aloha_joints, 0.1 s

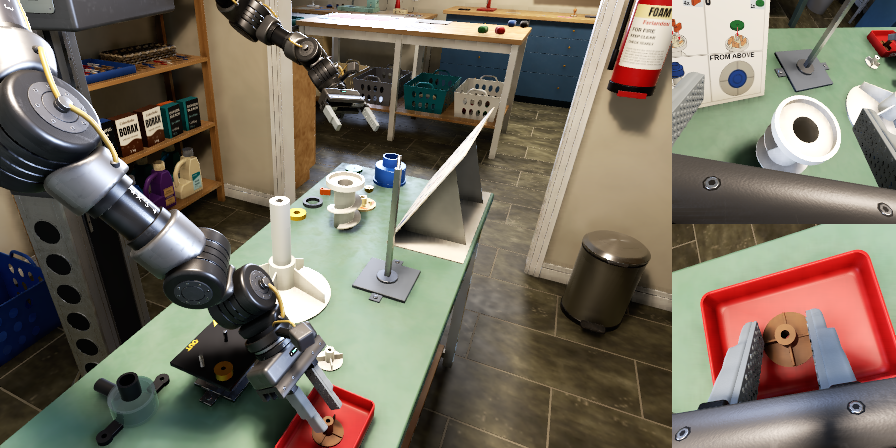R joints 41 40 -93 56 0 -30 -71, 587 -468 789, 61 -23 -76, -35 -93 0, 33. L joints 23 50 -48 90 -23 11 -128, 550 246 985, 53 -74 -41, -76 -63 17, 110. Torso joints 940. Base. Camera 649 -891 1356, -11 86 -51, 99 14 2
[0.403, 0.868, -0.838, 1.563, -0.399, 0.196, -2.239, 1.00, 0.708, 0.692, -1.627, 0.977, -0.002, -0.516, -1.244, 0.30, 0.940, 0.000, 0.000, 0.000]

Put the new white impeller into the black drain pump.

[0.404, 0.868, -0.838, 1.560, -0.400, 0.198, -2.239, 1.00, 0.783, 0.725, -1.656, 1.130, -0.144, -0.552, -1.242, 0.30, 0.940, 0.000, 0.000, 0.000]
